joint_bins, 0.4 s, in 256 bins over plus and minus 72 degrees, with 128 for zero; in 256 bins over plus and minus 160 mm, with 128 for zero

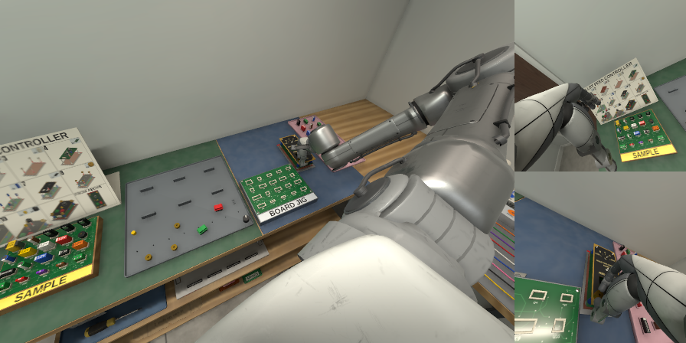R joints 19 101 -70 124 13 -47 119, 444 -559 58, 1 2 -100, 78 -62 0, 5, tips 17 36 122, 18 65 123, 7 49 67, -11 46 60. L joints 52 73 -16 126 73 -100 54, 579 345 417, 0 0 -100, -100 0 0, 104, tips 9 10 133, 25 -112 135, 6 -113 135, -11 -113 131. Torso joints 820. Base. Head -39 48. Camera 115 -49 636, 51 -42 -75, -63 -77 0

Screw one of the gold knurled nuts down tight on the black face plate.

142 108 139 128 178 62 172 0 128 128 128 128 128 128 128 128 128 128 128 128 128 128 128 128 128 128 128 255 128 128 128 128 128 128 128 128 128 128 128 128 128 128 128 128 128 128
